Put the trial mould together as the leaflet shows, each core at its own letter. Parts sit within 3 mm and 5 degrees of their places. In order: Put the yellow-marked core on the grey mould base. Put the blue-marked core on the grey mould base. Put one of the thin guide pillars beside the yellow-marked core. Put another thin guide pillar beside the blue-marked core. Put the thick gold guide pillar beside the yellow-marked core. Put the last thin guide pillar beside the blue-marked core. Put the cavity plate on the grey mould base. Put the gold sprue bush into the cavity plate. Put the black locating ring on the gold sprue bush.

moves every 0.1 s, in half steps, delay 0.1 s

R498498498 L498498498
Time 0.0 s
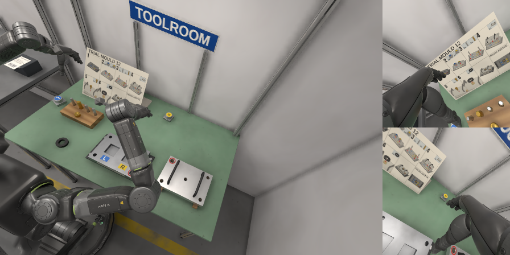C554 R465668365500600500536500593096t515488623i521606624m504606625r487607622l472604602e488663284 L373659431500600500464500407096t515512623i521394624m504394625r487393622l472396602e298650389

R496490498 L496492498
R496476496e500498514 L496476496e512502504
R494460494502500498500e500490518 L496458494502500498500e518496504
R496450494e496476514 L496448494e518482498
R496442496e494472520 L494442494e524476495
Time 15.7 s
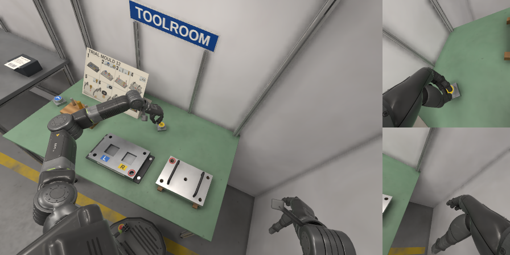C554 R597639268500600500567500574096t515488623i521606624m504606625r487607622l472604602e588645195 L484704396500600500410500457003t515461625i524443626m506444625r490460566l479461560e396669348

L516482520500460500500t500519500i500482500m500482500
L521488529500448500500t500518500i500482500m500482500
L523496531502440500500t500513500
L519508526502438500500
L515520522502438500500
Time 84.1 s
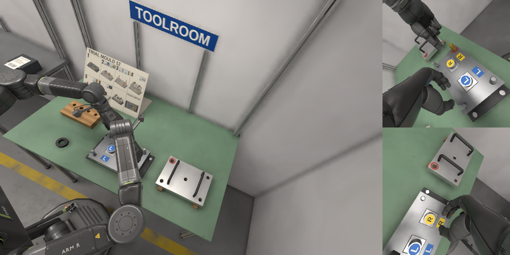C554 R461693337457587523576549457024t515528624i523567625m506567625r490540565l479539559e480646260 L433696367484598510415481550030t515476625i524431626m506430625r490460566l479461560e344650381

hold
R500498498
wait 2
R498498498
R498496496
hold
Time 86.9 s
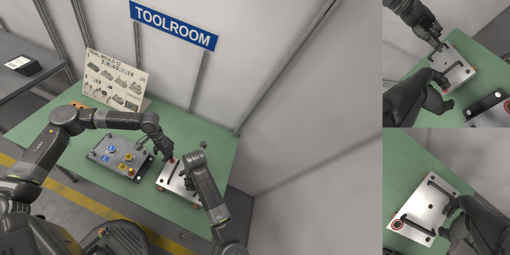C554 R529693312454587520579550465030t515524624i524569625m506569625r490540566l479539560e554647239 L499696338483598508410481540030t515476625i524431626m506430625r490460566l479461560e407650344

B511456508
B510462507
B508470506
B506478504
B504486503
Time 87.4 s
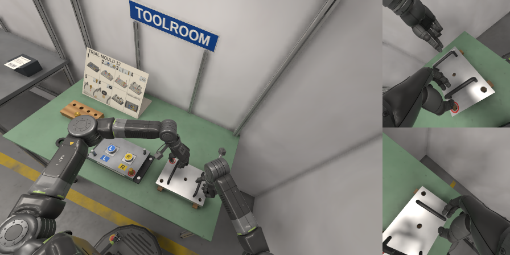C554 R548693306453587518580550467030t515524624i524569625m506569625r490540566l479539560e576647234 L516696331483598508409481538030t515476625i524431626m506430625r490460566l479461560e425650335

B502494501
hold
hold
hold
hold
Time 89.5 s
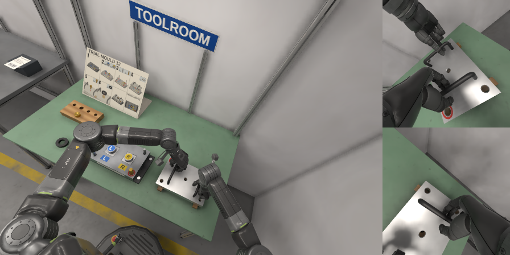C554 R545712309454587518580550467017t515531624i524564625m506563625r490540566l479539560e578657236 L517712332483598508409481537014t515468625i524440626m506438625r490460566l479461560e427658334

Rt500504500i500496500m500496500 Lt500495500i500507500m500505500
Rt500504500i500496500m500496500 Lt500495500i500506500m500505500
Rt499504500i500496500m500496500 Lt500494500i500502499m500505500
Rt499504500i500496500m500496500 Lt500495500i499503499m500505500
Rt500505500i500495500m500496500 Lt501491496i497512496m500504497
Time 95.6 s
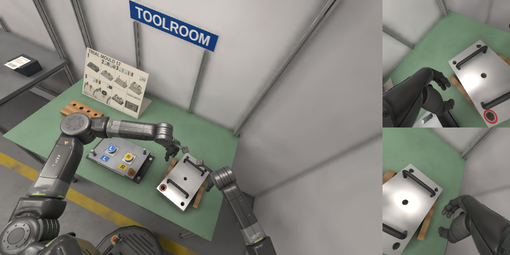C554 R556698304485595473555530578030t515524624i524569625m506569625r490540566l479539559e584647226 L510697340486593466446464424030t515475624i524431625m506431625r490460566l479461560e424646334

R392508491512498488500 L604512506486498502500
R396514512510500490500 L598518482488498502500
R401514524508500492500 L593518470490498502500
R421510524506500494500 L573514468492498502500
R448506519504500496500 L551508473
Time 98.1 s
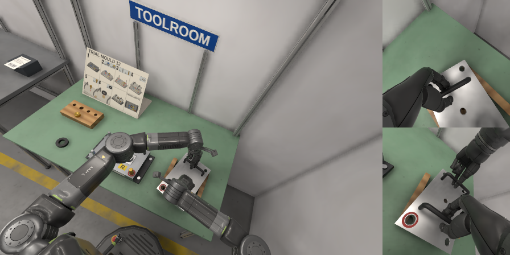C554 R524712304497599486556514582008t515534624i524555626m506559625r490540566l479539559e573653242 L540712336485585450451450429009t515467624i524443626m507444626r490460566l479461560e457656324

Rt500504500i500498499m500495500 Lt499496500
Rt500504500m500495500 Lt499496500i500501500m500502500
Rt500504500m500495500 Lt500496500
Rt500507498i499496499m500498499 Lt500495500
Rt502522490i496487495m499491494r500500498l500500498 Lt500495500
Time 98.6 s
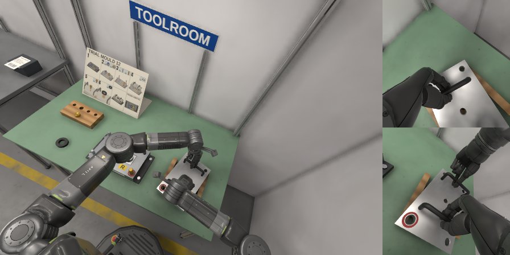C554 R524712304497599486556514582000t515539625i524553625m506552625r490540566l479539559e573653242 L540712336485585450451450429000t515462624i524446626m507450625r490460566l479461560e457656324

Rt505536479i494480490m499485489r500500497 Lt502485494i497511496m499508496r500500499l500500499
Rt506538476i494477488m499483489l501500497 Lt504470484i495519492m498516491r500500497l500500497
Rt506537476r500500497 Lt506459473i493525487m497521486
Rt506536477m499486491r500500497l501501498 Lt506461475i494523488m498518487r500500497l501500497
Ri494478488l500500498 Li493523488m498515489r500500497l501499498
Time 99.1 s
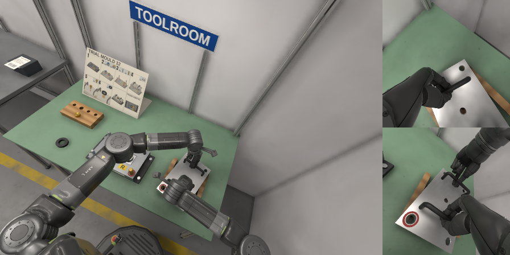C554 R523713304496599485556514581000t515544623i523551625m505547622r490540562l479540556e573654242 L540712335485585450451450429000t516457623i524448625m506457622r490460563l479461557e457657324

Rt505536478m499486491r500500497l500500498 Lt505463476l501499498
Rl500500498 Lm498513491r500500497l500500498
Rr500501497l500501498 Ll500500498
Ri493478489l500501498 Lr500499497l500500498
Rl500501498
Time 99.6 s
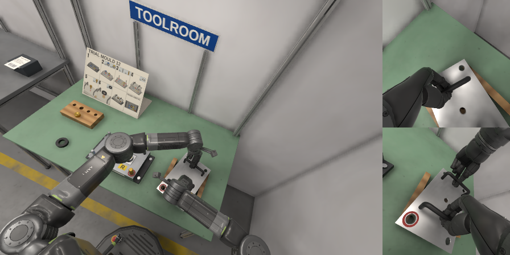C554 R523713304496599485556514581000t516544623i524551625m506547622r490541558l479540553e573654242 L540712335485585450451450429000t516457623i524448625m506457622r490460559l479460553e457657324

Rr499501499 L500492502t504463477m498513491r500499498l500499498
R500482502 L500482502e504486500
R500468500500498500500e504478496 L500468502500498500500e502478500
R506442498502486500500i493476487m499485490r500501499l500501499e512464484 L494442504500488500500r499499499l500499499e494468502
R510418492502474500500e521456470 L484414504500476498500t505463476m498514490e482458508
R512402488502466500500e523460465 L474398507500468498500e472454509
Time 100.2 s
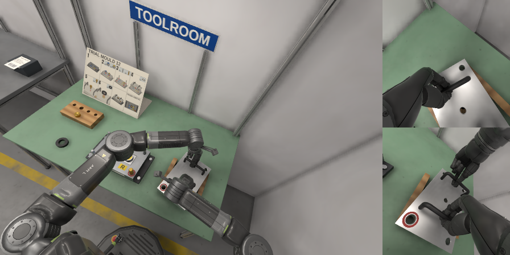C554 R525709305496599485554515583000t516544623i524552625m506547622r490542556l478542551e574651241 L540709336486585449454449428000t516456623i524447626m506456622r490459557l478459551e456654325

R510410490502462500500e521466462 L466408507500464498500r500498499e470462513
R506424500502460500500e515472472 L458424515502460500500e460466513
R498442508500460500500e508482484 L448442519500460500500e452468515
R490454516500460500500e502490496 L437454525500460500500e444476517
R482464520502460500500e498492504 L431464524500462500500e438480515
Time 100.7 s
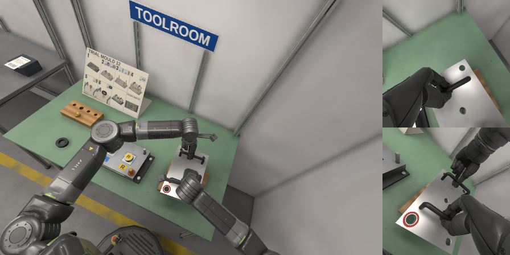C554 R527691304501599485524514596000t516544623i523552625m505547622r490542556l478542551e579643233 L532691339504585448479449416000t516456623i524447626m506456622r490457556l478458551e445644329

R477476521502460500500t504535478i494476487m499485489r500501500e494498510 L427476522500462500500e434486514
R477482523502460500500e492504514 L426480518500460500500
R477488523500460500500e492510516 L428486516500460500500
R477488525502458500500e490510518 L430486516502462500500
R477488527502458500500e485512524 L430490514500462502500
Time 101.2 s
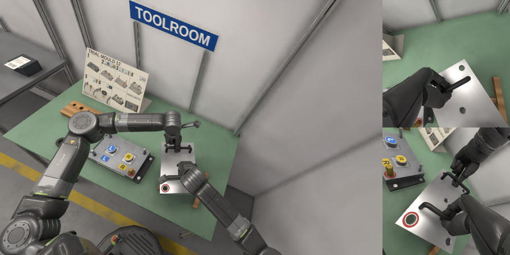C554 R523688310506599486489514598000t516544623i524551625m505547622r490543556l478542550e577643236 L515687345522585452510449415000t516456622i524447626m506456622r490457555l478458551e427641333

R477488529502460500500e483512526 L430488512500462502500
R473488531502460500500e477510531 L428488510500462500500
R471488533502460500500e471510537 L428486510502462500500
R467488537502460500500t504535479e467510539 L426488508500462500500
R463488539502460500500e461510543 L424488508500460502500
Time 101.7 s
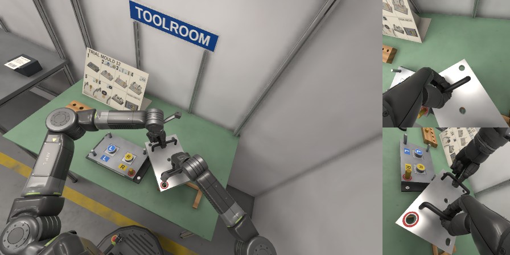C554 R517688319511599490455514588000t516544623i524551625m505547622r490543556l478542550e572646243 L497687349537585463539449423000t516456622i524447626m506456622r490457555l478458551e411641333

R459486541502462500500e455506545 L424488510500464502500
R457486539502466500500e449506549 L428488510500468502500
R463488529500476500500e455504539 L444490509500478500500
R476488517500486500500e469502523 L464488505502486500500
R488486506502492502500e484498512 L484488500
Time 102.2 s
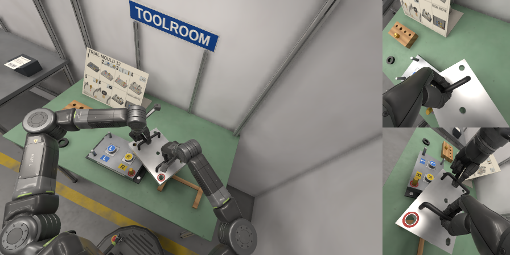C554 R507688331514599493431514571000t516544623i524551625m505547622r490543556l478542550e561649254 L479688353547585475560449439000t516456622i524447626m506456622r490457555l478458551e396642330

Rt503534480m499484489e492498506 L496488496
hold
hold
L496488496
B500500504
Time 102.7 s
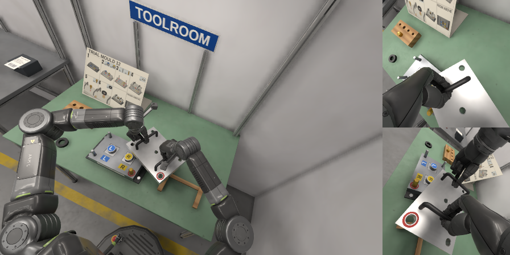C554 R506688332513599494429513569000t515544623i523551625m505546622r490543556l478542550e560649255 L478688353547585477562449440000t516456622i524447626m506456622r490457555l478458551e394642330

B501500516
B503499532
B504499547
B505499558
B506498565
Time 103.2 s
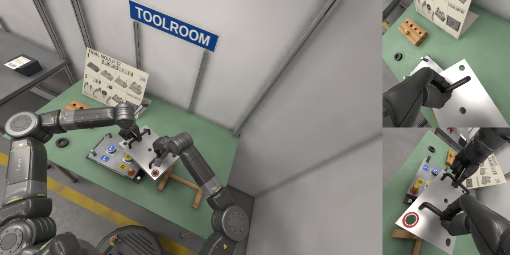C554 R496687336513599495423513562000t515543623i523551625m505546622r490543556l478542550e557649264 L466688355549585481567449446000t516456622i524447626m506456622r490457555l478458551e385642324

R498488494 B506498568
Rm499484488 B505499564
B504499557
B503499545
B503499531
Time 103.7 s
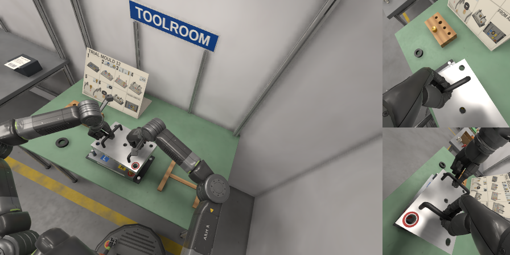C554 R468688343514599499410513542000t516544623i523551625m505546622r490543556l478542550e544649288 L434688354552585493578449463000t516456622i524447626m506456622r490457555l478458551e363642305

B502499515
hold
hold
hold
Rt502534481
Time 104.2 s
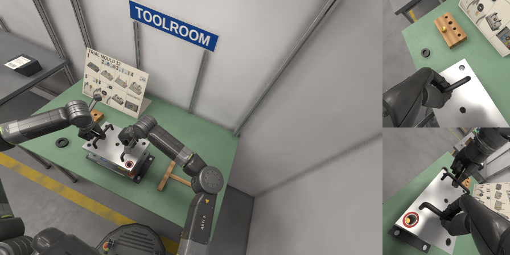C554 R462688344514599499408513537000t515544623i523551625m505546622r490543556l478542550e541649293 L428688353553585496580449468000t516456622i524447626m506456622r490457555l478458551e359642300

hold
hold
hold
Rt502534480m499483487
hold
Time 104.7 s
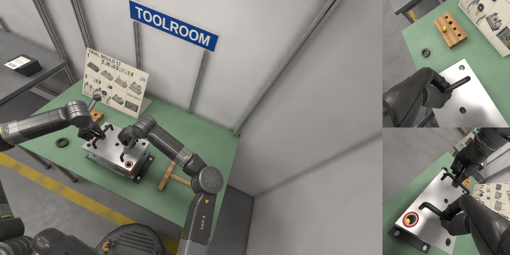C554 R461688344514599500408513537000t515543623i523551625m505546622r490543556l478542550e541649293 L427688353553585496580449468000t516456622i524447626m506456622r490457555l478458551e359642300

hold
R502490494 L500490494
R502492494 L500492494
R504498492500500502500 L502496492500500502500
R504500490 L502498492500500504500
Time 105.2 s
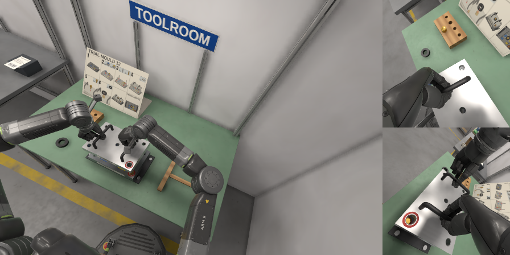C554 R461688344514599499408513537000t515543623i523551625m505546622r490543556l478542550e541649293 L427688353553585496580449468000t516456622i524447626m506456622r490457555l478458551e359642300

R504498492500498502500 L502498492
R504496492500498502500 L502494492
R502496494 L500496494
R500500494 L500500494
R500500496 L500502496
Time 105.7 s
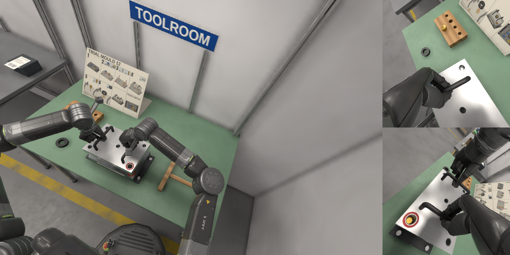C554 R462691343513599499408513536000t515543623i523551625m505546622r490543556l478542550e542651293 L428690352551586496581450468000t516456622i524447626m506456622r490457555l478458551e360643300

R502500494 L500500496
R502500494 L500500496
R502504494t501533481i494477488m499483486 L500504494
R502508496 L500508496
R502512496 L500512496
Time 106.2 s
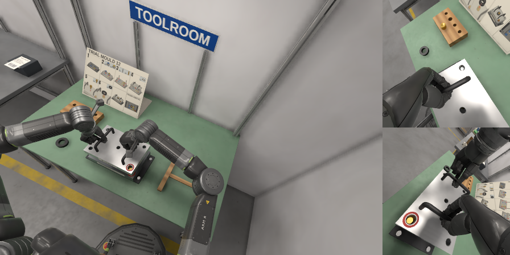C554 R462695343513599499408513536000t515543623i523551625m505546622r490543556l478542550e543653293 L428694352551586496581450468000t516456622i524447626m506456622r490457555l478458551e359644300

R500516496 L500516496
R500516494 L500516496
R500514494 L500514496
R502510496 L500510494
R502506496 L500506496
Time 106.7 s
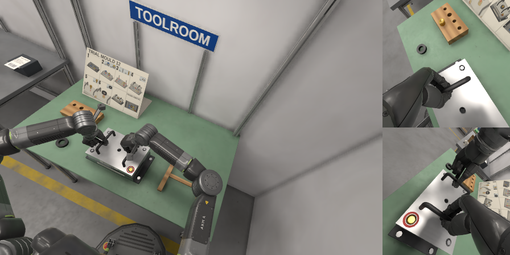C554 R462701343513599498408513536000t515543623i523551625m505546622r490543556l478542550e543657293 L428700352551586496581450468000t516456622i524447626m506456622r490457555l478458551e359647300

R502500496 L500502496
R500498494 L500498496
R500496494 L500496496
R500494494 L500492496
hold
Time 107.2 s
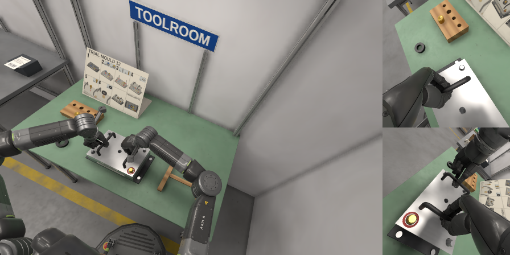C554 R462705343513599499408513536000t515543623i523551625m505546622r490543556l478542550e543660293 L428705352551586496581450468000t516456622i524447626m506457622r490457555l478458551e359649301

L500492496
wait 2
R502502496t500517493i497488495m500491494 L502502496t502480491i497513495m499507496
R502504496t501500500i500499500m500499500 L502504496t500499500i500501500m500501500
R502504496t500499500i500501500m500501500 Lt500501500i500499500m500499500
Rt500499500i500501500m501502500 L502504496t499501500i499499500m500498500
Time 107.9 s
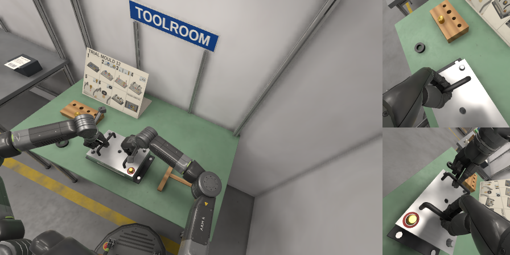C554 R462705343513599499408512536000t516542623i523552626m505546622r490543556l478542550e543660293 L428705352552586497581450468000t517457623i525446626m506456623r490457555l478458551e359649301

Rt499499500i500502500m500503500 Lt499501499i499499499m500498499
Rt499498500i500503500m500503500 L500498496t499502499i499498499m500497500
R502496498t499490501i500509500m500511502r500498503l500498503 Lt498510501i500492500m501486502r500502504l500501503
R502492498t499485501i500514500m501517503r500497504l500499503 L498492498t498517502i500487500m501480503
R500480498m501515503r500498507l501498506e498484502 L494482498m500481503r500502507l501502506
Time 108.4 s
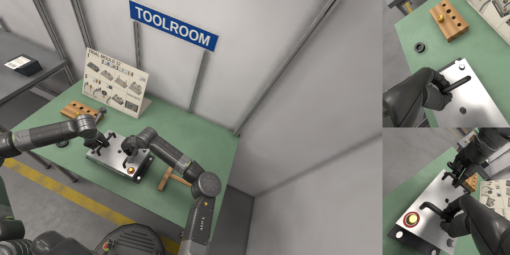C554 R462706343513599499408512536006t515536624i523559625m505555623r490542558l478541552e543660293 L428705352551586496581450468004t517463623i524440626m506447623r490458558l478459552e359649301

R500464498m501509501l501499503 L484468502t499508501r500500504l500501503e492482492
R500434496t500497500m500504501r500499503 L468450513502504502500r500500504l500500503
R504406494r500500502l500500502 L449438531504510504500t499501500m500498500r500500502l500500502
R524392491500500502500t500498500i500501500m500502500r500500502 L431450554510520508500t500506500i500494500m500493500r500500502
R550394485500500504500m500502500r500500502 L420470574514530510500t500509500i500492500m500491500r500500502
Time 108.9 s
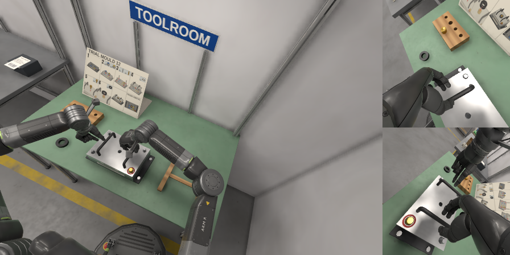C554 R462691342513599499408512536027t515526624i523568626m506568625r490540564l478540557e542653293 L419695357550587496580453463028t515474624i524432625m506432625r490459564l478460558e357645298

R581412478r500500502l500500502 L414486586516538516500l501500501
R601432472500500504500e583474462 L414490590518542520500t500504500r500501501
R615458469500500504500 L416494588519544522500e500498500
R621474467500500504500l501499501 L416496586519546524500l500501501
R623488465500500504500 L414500586519546526500
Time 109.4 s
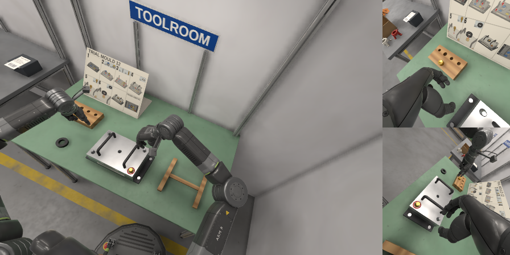C554 R485673337509600500407508536029t515525624i523569626m506569625r490540566l478540559e560646285 L396693379534594493567471431044t515483624i524424625m506423625r490460566l479460559e355646297

R625498465498500504500 L414510588517546528500
R623500465498500504500 L418526586515542528500
R623500465500500504500e572516428 L424542580515538528500
R625500465500500504500e566512424 L439564561511532526500
R625500465500500504500e558512423 L459576541510524520500
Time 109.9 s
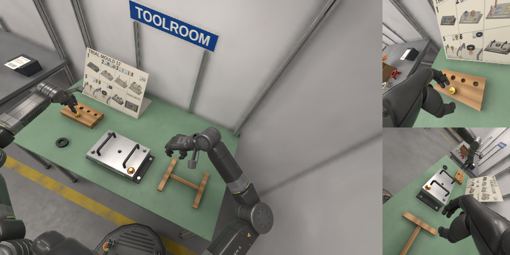C554 R516673329505600500407505537029t515525624i523569626m506569625r490540566l479539560e581651268 L374700400508600496540493409044t515483624i524424625m506423625r490460566l479461559e360649302

R625498465500500504500e548512429 L482566520508514512500
R625498465500500504500e542510429 L494548506504506506500
R623498465498500504500e534508435 L502522500
R623498467e527504439 L504508498502502502500
R617502469500500502500
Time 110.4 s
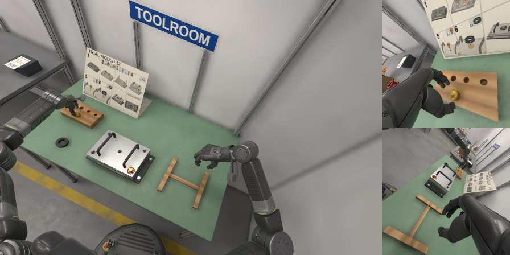C554 R545673321501600500407501537029t515525624i523569626m506569625r490540566l479539560e594653249 L370712405501600499532499405044t515483624i524424625m506423625r490460566l479461559e363655304

R601502472500500502500
R575502478
R546500485
R520500492
hold
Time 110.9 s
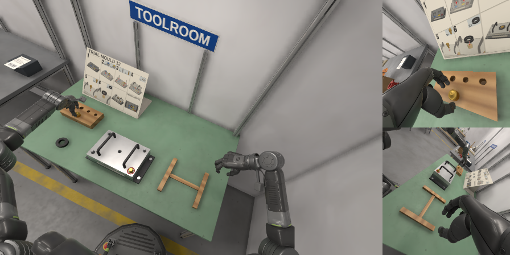C554 R568673315499600500407499537029t515525624i523569626m506569625r490540566l479539560e598654239 L370713405500600500531500405044t515483624i524424625m506423625r490460566l479461559e363655304

R500498498
hold
L500496498
hold
hold
L500496498
hold
L502496498
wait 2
